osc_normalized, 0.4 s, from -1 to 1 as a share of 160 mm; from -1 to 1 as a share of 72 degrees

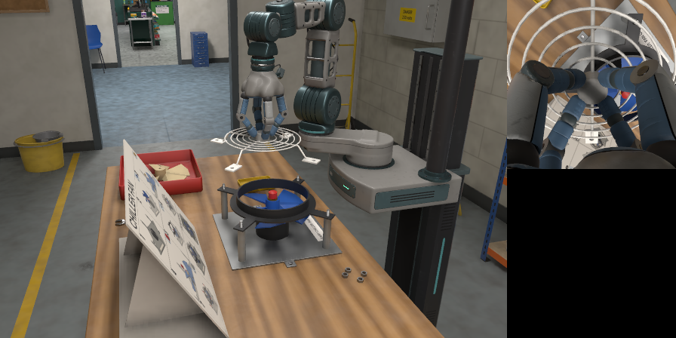R 423 78 244, 0 0 -100, 0 100 0, 28, tips 0 -22 157, 24 0 157, 0 25 157, -23 0 157. Base. Camera 723 1159 597, -23 -90 -38, -97 25 -1

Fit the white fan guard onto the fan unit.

[0.026, 0.599, -0.219, 0.000, 0.000, 0.000, 0.83, 0.000, 0.000, 0.000, 0.000, 0.000, 0.000, 0.000, 0.000, 0.000, 0.000, 0.000, 0.000, 0.000, 0.000, 0.000]
